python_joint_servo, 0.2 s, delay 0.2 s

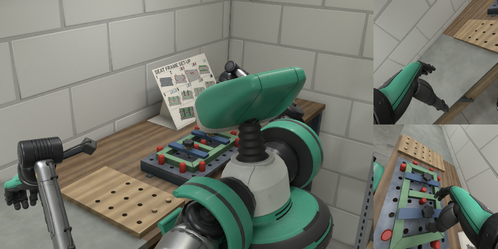R joints 86 69 -53 55 108 -98 -73, 513 -512 150, 0 0 -100, 46 89 0, 73, tips 15 3 124, 23 91 126, 6 91 125, -10 40 66, -21 39 59. L joints 124 104 -72 124 104 -90 10, 359 382 270, 0 0 -100, -97 24 0, 96, tips 15 12 123, 21 -106 124, 4 -106 125, -13 -107 122, -28 -104 102. Torso joints 205. Base. Camera -336 800 804, 55 -74 -40, -80 -60 1
right.servo_j([1.510, 1.204, -0.917, 0.960, 1.888, -1.718, -1.269])
right.gripper.move(0.073)
right.move_thumb(0.015, 0.003, 0.124)
right.move_index(0.023, 0.091, 0.126)
right.move_middle(0.006, 0.091, 0.125)
right.move_ring(-0.010, 0.040, 0.066)
right.move_little(-0.021, 0.039, 0.059)
left.servo_j([2.156, 1.807, -1.255, 2.160, 1.808, -1.571, 0.174])
left.gripper.move(0.096)
left.move_thumb(0.015, 0.012, 0.123)
left.move_index(0.021, -0.106, 0.124)
left.move_middle(0.004, -0.106, 0.125)
left.move_ring(-0.013, -0.107, 0.122)
left.move_little(-0.028, -0.104, 0.102)
torso.move(0.205)
base.move(0.000, 0.000, 0.000)

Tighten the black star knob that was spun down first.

right.servo_j([1.470, 1.211, -0.914, 0.962, 1.907, -1.696, -1.300])
right.gripper.move(0.051)
right.move_thumb(0.015, 0.016, 0.124)
right.move_index(0.023, 0.080, 0.125)
right.move_middle(0.006, 0.079, 0.125)
right.move_little(-0.022, 0.039, 0.059)
